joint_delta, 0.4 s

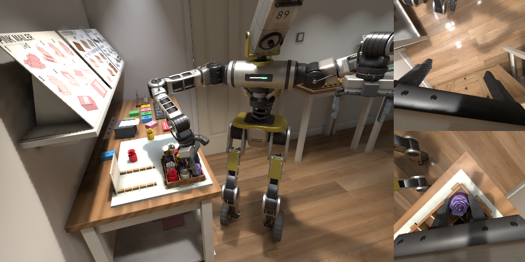R joints 83 50 -98 99 94 -67 131, 442 -181 63, -3 24 -97, 99 11 0, 36. L joints -14 112 34 118 -63 96 -142, 330 331 303, 0 0 -100, 0 100 0, 110. Torso joints 408. Base. Camera 1065 116 597, -81 -37 -46, -38 92 -7

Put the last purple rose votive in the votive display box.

R497500499499498503500511
